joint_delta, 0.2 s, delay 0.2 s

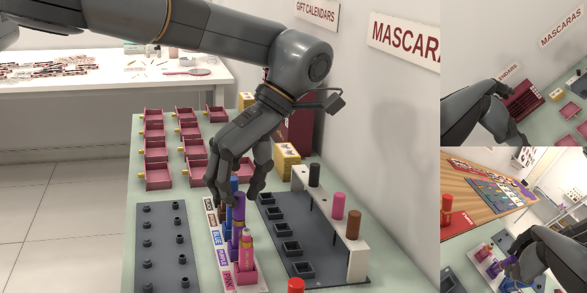R joints 70 56 -80 75 101 -109 -163, 545 -334 115, 0 1 -100, -96 -29 0, 21, tips 17 28 123, 25 66 124, 6 65 124, -13 41 66. L joints 67 62 -41 127 63 -98 70, 544 114 391, 0 0 -100, -100 0 0, 96, tips 17 13 122, 29 -106 123, 6 -107 125, -18 -107 121. Torso joints 716. Base. Camera 442 -925 448, 11 91 -39, 99 -12 0

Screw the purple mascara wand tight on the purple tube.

R501504493522474500466499t500500499i500500500m500500500r500500500 L500500501501500500500500 B500500500
